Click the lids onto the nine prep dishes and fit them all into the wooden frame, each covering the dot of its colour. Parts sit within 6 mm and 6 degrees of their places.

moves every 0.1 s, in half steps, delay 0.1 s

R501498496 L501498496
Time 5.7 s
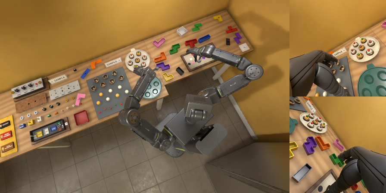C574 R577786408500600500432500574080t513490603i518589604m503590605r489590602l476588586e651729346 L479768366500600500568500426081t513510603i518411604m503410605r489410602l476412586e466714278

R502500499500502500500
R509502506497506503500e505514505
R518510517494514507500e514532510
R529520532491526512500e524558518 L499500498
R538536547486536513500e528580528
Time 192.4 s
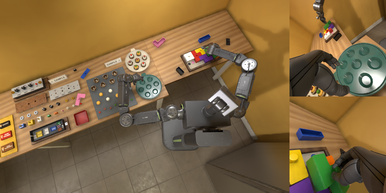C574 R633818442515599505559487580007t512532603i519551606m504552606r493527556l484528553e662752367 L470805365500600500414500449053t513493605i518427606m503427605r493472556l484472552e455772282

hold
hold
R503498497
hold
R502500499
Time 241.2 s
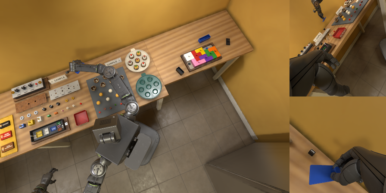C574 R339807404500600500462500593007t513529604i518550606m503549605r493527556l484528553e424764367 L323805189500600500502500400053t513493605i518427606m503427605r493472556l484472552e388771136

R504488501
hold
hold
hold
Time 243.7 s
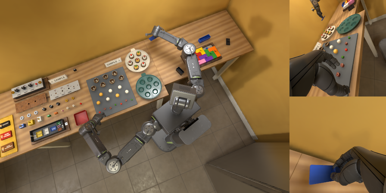C574 R513804477500600500506500600007t513530604i518550606m503549605r493527556l484528553e572762406 L405805291500600500458500409053t513493605i518427606m503427605r493472556l484472552e440771214

B468442458
B471446461
B473450464
R499498498 B476454467
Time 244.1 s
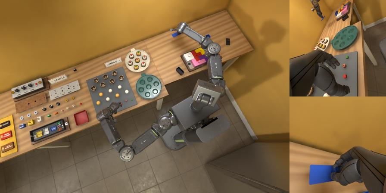C574 R564804482500600500518500598007t513530604i518550606m503549605r493527556l484528553e614762405 L434804311500600500448500415053t513493605i518427606m503427605r493472556l484472552e459771231

B478460471
B482466475
B485472480
B489477484
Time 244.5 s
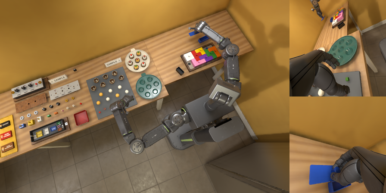C574 R600804483500600500527500596007t513530604i518550606m503549605r493527556l484528553e643762401 L456804323500600500441500420053t513493605i518427606m503427605r493472556l484472552e474771241

B492484489
B496491493
hold
hold
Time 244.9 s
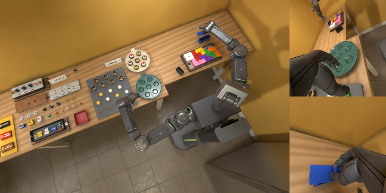C574 R615804482500600500530500595007t513530604i518550606m503549605r493527556l484528553e655762399 L465804327500600500438500422053t513493605i518427606m503427605r493472556l484472552e480771245

hold
hold
hold
R510508500502498500500
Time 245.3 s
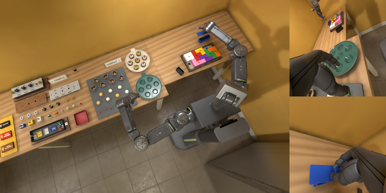C574 R614804482500600500530500595007t513530604i518550606m503549605r493527556l484528553e655762399 L464805327500600500438500422053t513493605i518427606m503427605r493472556l484472552e480771245

R517522504502496500500
R533546510504492499500
R547568518506490500500
R559582521506488500500
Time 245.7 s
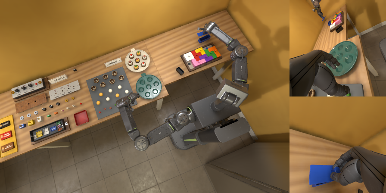C574 R616807483500600501528499596007t513530604i518550606m503549605r493527556l484528553e657763399 L465805327500600500438500422053t513493605i518427606m503427605r493472556l484472552e480771245

R559584521506488500500
R548568516506490500500
R533548510506492501500
R519524505
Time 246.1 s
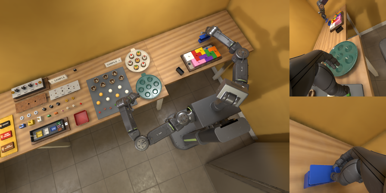C574 R626821487501600505522495598007t513530604i518550606m503549605r493527556l484528553e662771398 L465805327500600500438500422053t513493605i518427606m503427605r493472556l484472552e480771245

R508510502502498500500
hold
hold
hold
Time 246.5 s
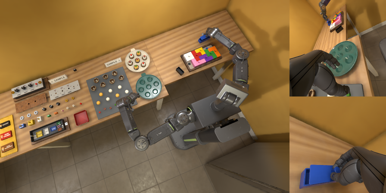C574 R628825488500600506520494598007t513530604i518550606m503549605r493527556l484528553e663773398 L465805327500600500438500422053t513493605i518427606m503427605r493472556l484472552e480771245

hold
hold
hold
R501498496
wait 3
R500510500
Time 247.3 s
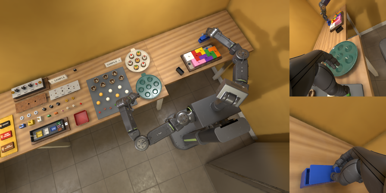C574 R627825487500600506520494598007t513530604i518550606m503549605r493527556l484528553e664772398 L465805327500600500438500422053t513493605i518427606m503427605r493472556l484472552e480771245

R498522501
R496530499
R498530500
R500518498
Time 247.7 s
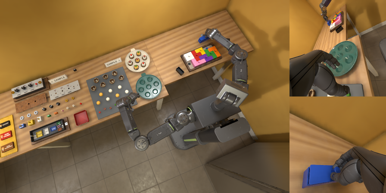C574 R627828488500600506520494598007t513530604i518550606m503549605r493527556l484528553e662774398 L465805327500600500438500422053t513493605i518427606m503427605r493472556l484472552e480771245

hold
hold
R502500499
hold
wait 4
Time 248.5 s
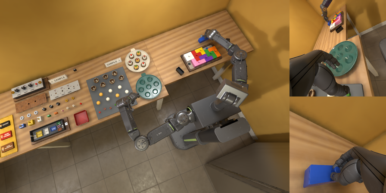C574 R627830488500600506520494598007t513530604i518550606m503549605r493527556l484528553e662775398 L465805327500600500438500422053t513493605i518427606m503427605r493472556l484472552e480771245

R502500499
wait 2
R502510499
R502518499e491500502
R502524499e489504503
R502530500t499499501i500498499m500500501
R504532501t498499502i500496499
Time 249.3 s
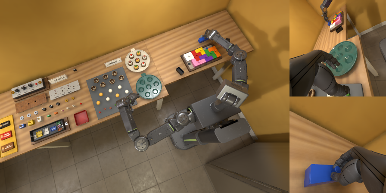C574 R627831488500600507520493598006t513531603i518551606m503549605r493527556l484528553e661775398 L465805327500600501438500422053t513493605i518427606m503427605r493472556l484472552e480771245

Rt498498503i499494499
Rt497496503i499492498
R503530503t497494503i499489497m500498499
R505518503t496491502i499487496m500497498
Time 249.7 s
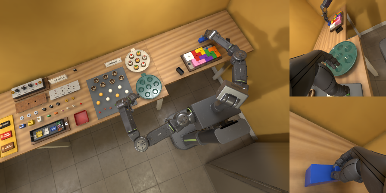C574 R626830487499600507520493598006t513532605i518552606m503550606r493527556l484528553e661775398 L465805326500600501438500422053t513493605i518427606m503427605r493472556l484472552e480770245

R503508503
R504506501
R504506499t500497498m501500500
Rt499490498
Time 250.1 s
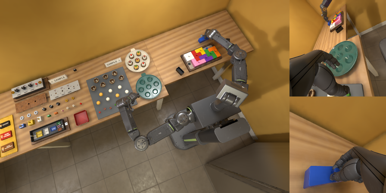C574 R627830488500600506520494598008t512527607i517547606m503548605r493527556l484528553e661775398 L465805327500600500438500422053t513493605i518427606m503427605r493472556l484472552e480771245

Rt499490498m500502501
Rt500493497
Rt502504497m499501500
Rt502510499
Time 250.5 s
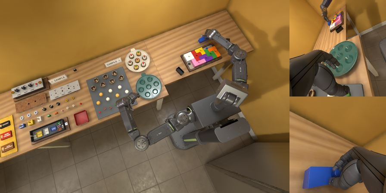C574 R627830488500600506520494598015t511518604i517544604m504549605r493527556l484528553e661775398 L465805327500600500438500422053t513493605i518427606m503427605r493472556l484472552e480771245

Rt501510501
Rt500510501m500502501
Rt500512501
Rt500503501i500506500m500508500
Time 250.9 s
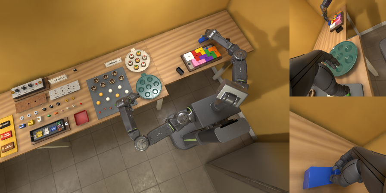C574 R627830488500600506520494598009t512525605i517545605m503550605r493527556l484528553e661774398 L465805327500600500438500422053t513493605i518427606m503427605r493472556l484472552e480771245

Rt500497500i499508500m500510500
Rt501488498i498508500
Rt503491496i497508499
Rt503494495i500508499
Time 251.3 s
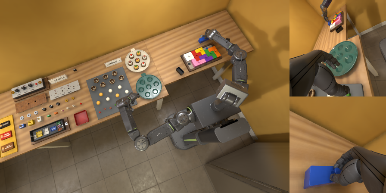C574 R627831488500600506520494598019t513525604i516554605m503559606r493527556l484528553e661775398 L465805327500600500438500422053t513493605i518427606m503427605r493472556l484472552e480771245

Rt502497496i501504500
Rt499494500
Rt497496503
Rt497499504m501500500
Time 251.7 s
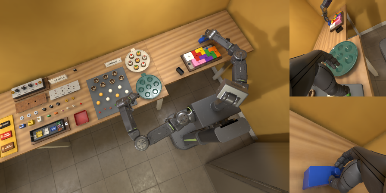C574 R627831488500600506520494598029t515518601i516559605m503560605r493527556l484528553e661775398 L465805327500600500438500422053t513493605i518427606m503427605r493472556l484472552e480771245

Rt498502503m501500500
Rt498505503
Rt497506502
Rt496507501m499500500
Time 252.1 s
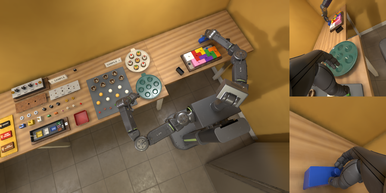C574 R627830488500600506520494598028t513519605i516559605m504560605r493527556l484528553e661775398 L465805327500600500438500422053t513493605i518427606m503427605r493472556l484472552e480771245

hold
Rt497504498
Rt498497498
Rt499490497
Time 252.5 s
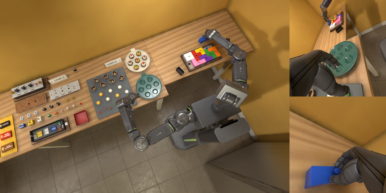C574 R627830488500600506520494598023t511524605i516559605m503560605r493527556l484528553e661774398 L465805327500600500438500422053t513493605i518427606m503427605r493472556l484472552e480771245

R504504499498500500500t502493497
R504500499494500500500t504497498
R504494499488500499500t506497500
R504492499490500500500t502498500
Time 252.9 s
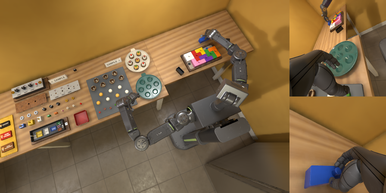C574 R627831488500600504520496598028t513518602i516559605m503560605r493527556l484528553e661775398 L465805327500600500438500422053t513493605i518427606m503427605r493472556l484472552e480771245

R502494499t498498500
Rt495499500i501500500
Ri501501500
hold
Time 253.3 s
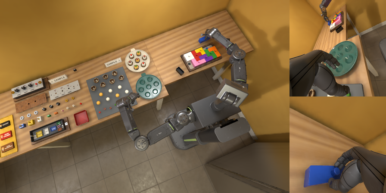C574 R627830488500600500520500598030t512516602i517559605m503560605r493527556l484528553e659774399 L465805327500600500438500422053t513493605i518427606m503427605r493472556l484472552e480771245

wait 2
Rt501504502i501492501m500490500
Rt502512502
Rt502513502i500492501m500491500
Ri500494499
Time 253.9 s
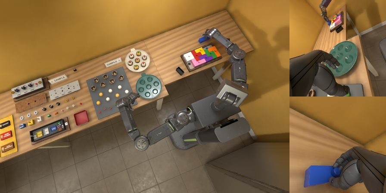C574 R627830488500600500520500598018t512522604i518553606m503552606r493527556l484528553e659774399 L465805327500600500438500422053t513493605i518427606m503427605r493472556l484472552e480771245

hold
Rt500504499
Rt501505499i499497500
Rt501506498i499496499
Rt501507498i499494499
Rt501508498i499493498m501498499
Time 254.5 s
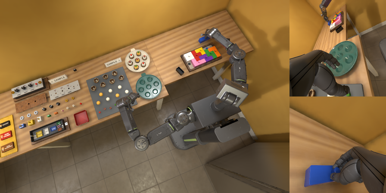C574 R627830488500600500520500598008t513529605i517550606m503550606r493527556l484528553e659774399 L465805327500600500438500422053t513493605i518427606m503427605r493472556l484472552e480771245

Ri499492497m501498498
Rt501508497i500493497m501497498
hold
hold
hold
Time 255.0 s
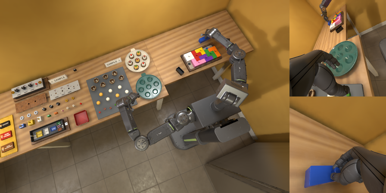C574 R627830488500600500520500598007t512529604i518549605m504549605r493527556l484528553e659774399 L465805327500600500438500422053t513493605i518427606m503427605r493472556l484472552e480771245

hold
R501496496
hold
hold
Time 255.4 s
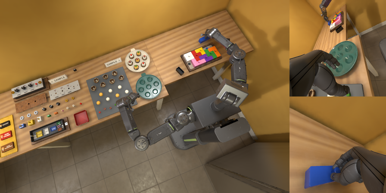C574 R627830488500600500520500598007t512529604i518549605m504549605r493527556l484528553e659774399 L465805327500600500438500422053t513493605i518427606m503427605r493472556l484472552e480771245

hold
hold
hold
R500482498
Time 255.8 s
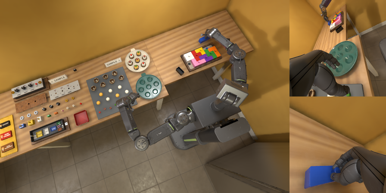C574 R627830488500600500520500598007t512529604i518549605m504549605r493527556l484528553e659774399 L465805327500600500438500422053t513493605i518427606m503427605r493472556l484472552e480771245

R501462496
R500428490
R503406478
R507402456500502500500
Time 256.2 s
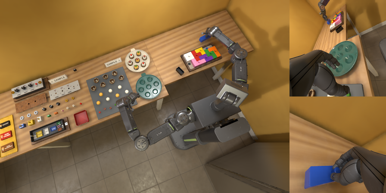C574 R627823487500600500520500598007t512529604i518549605m504549605r493527556l484528553e661772398 L465805327500600500438500422053t513493605i518427606m503427605r493472556l484472552e480771245

R510416435502504499500e567454480
R512446410503504497500
R513474396503506497500
R512492400501506496500e570484466
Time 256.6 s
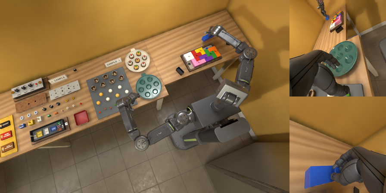C574 R628810476501600502522497598007t512529604i518549605m504549605r493527556l484528553e672764395 L465805327500600500438500422053t513493605i518427606m503427605r493472556l484472552e480771245

R511502416e552482472
R508510442500502498500e529484484
R505516464e517492490
R502514482e505496497
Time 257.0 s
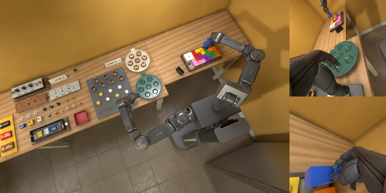C574 R630810463503600504524496597007t512529604i518549605m504549605r493527556l484528553e682762390 L465805327500600500438500422053t513493605i518427606m503427605r493472556l484472552e480771245

hold
hold
hold
hold
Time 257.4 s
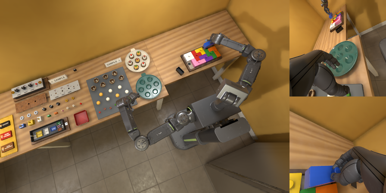C574 R630812461503600503524496597007t512529604i518549605m504549605r493527556l484528553e683761390 L465805327500600500438500422053t513493605i518427606m503427605r493472556l484472552e480771245

hold
R504510501498506501500
R507522504497510503500
R507532504499510504500
R507532504499508504500
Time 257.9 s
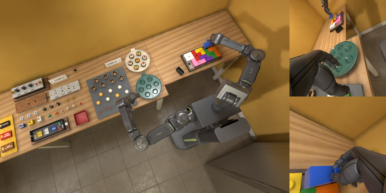C574 R630813462503600502526497596007t512529604i518549605m504549605r493527556l484528553e682762390 L465805327500600500438500422053t513493605i518427606m503427605r493472556l484472552e480771245

R504534501
R502532499
R500532494
R500532490
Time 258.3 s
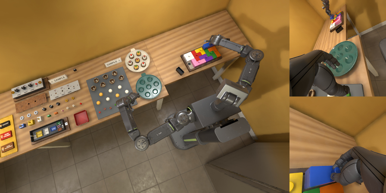C574 R631819462501600502530498595007t512529604i518549605m504549605r493527556l484528553e682764390 L465805327500600500438500422053t513493605i518427606m503427605r493472556l484472552e480771245

R500532492
R501530494
R500524498
R502516500
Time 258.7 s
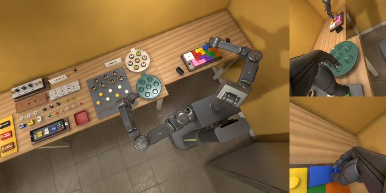C574 R631825461501600502530498595007t512529604i518549605m504549605r493527556l484528553e682766391 L465805327500600500438500422053t513493605i518427606m503427605r493472556l484472552e480771245

R502510500
R502504499
hold
hold
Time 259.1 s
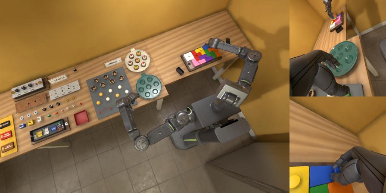C574 R631827461501600502530498595007t512529604i518549605m504549605r493527556l484528553e681767391 L465805327500600500438500422053t513493605i518427606m503427605r493472556l484472552e480771245

hold
Rt501488500i500508500m500509499
Rt501482499i499508500m501508499
Rt503484498i499508499m501508498
Rt500491499i500509499m500508500
Rt499502501i500505500m499504501
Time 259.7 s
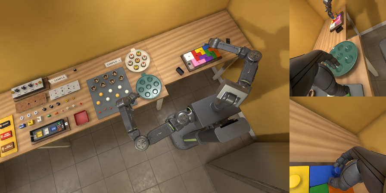C574 R631828461501600502530498595028t514515603i517556605m505557603r493527556l484528553e681767391 L465805327500600500438500422053t513493605i518427606m503427605r493472556l484472552e480771245

Rt498505502i501502501m499502502
Rt499506501
hold
Ri500499500
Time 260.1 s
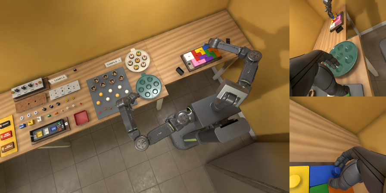C574 R631828461501600502530498595030t513518604i518561605m504561605r493527556l484528553e681767391 L465805327500600500438500422053t513493605i518427606m503427605r493472556l484472552e480771245

Rt500501500
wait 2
R500482498
R502464499e500484500
R510442500e505474497
R522434503
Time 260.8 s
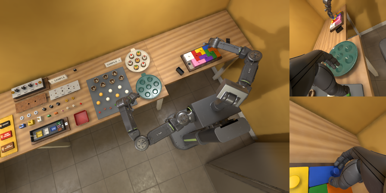C574 R631825461501600502530498595028t513519604i518560605m504560605r493527556l484528553e682767391 L465805327500600500438500422053t513493605i518427606m503427605r493472556l484472552e480771245

R545448511
R565470520498502500500
R594490529498502501500
R613498536
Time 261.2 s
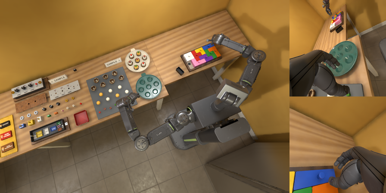C574 R637816463501600501530498595028t513519604i518560605m504560605r493527556l484528553e685763388 L465805327500600500438500422053t513493605i518427606m503427605r493472556l484472552e480770245

R628500540
R634500542500500500500
R634508542e523506481
R630520541500500500500e513506491
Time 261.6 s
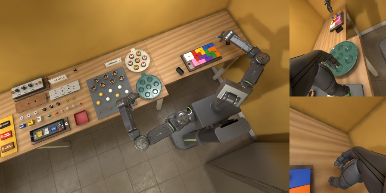C574 R657816470500600500531500595028t513519604i518560605m504560605r493527556l484528553e692765384 L465805327500600500438500422053t513493605i518427606m503427605r493472556l484472552e480770245

R615540537
R598556530500500500500
R571556522
R548544514
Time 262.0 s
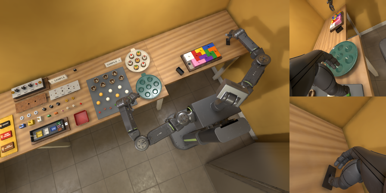C574 R677822477500600499530501595028t513519604i518560605m504560605r493527556l484528553e693767383 L465805327500600500438500422053t513493605i518427606m503427605r493472556l484472552e480771245

R523524508
R510510502
R502502499
hold
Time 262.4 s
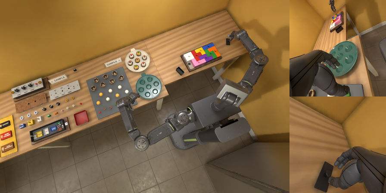C574 R683828479500600499530501595028t513519604i518560605m504560605r493527556l484528553e692769384 L465805327500600500438500422053t513493605i518427606m503427605r493472556l484472552e480771245

hold
hold
R498516500
R496532501502500500500
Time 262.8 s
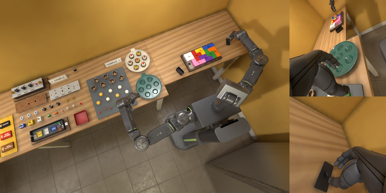C574 R683828479500600500530500595028t513519604i518560605m504560605r493527556l484528553e692770384 L465805327500600500438500422053t513493605i518427606m503427605r493472556l484472552e480771245

R496540501
R498534501
R500526500
R500520498
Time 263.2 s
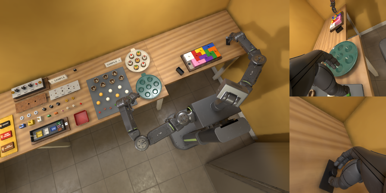C574 R683835479500600500530500595028t513519604i518560605m504560605r493527556l484528553e691772385 L465805327500600500438500422053t513493605i518427606m503427605r493472556l484472552e480771245

hold
hold
R500500498
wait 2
Rt500510501i500492501m499491501
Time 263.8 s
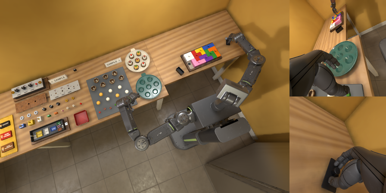C574 R683837479500600500530500595028t513519604i518560605m504560605r493527556l484528553e690773385 L465805327500600500438500422053t513493605i518427606m503427605r493472556l484472552e480771245

hold
Rt500509500i500491500m500490500
Ri500494499
hold
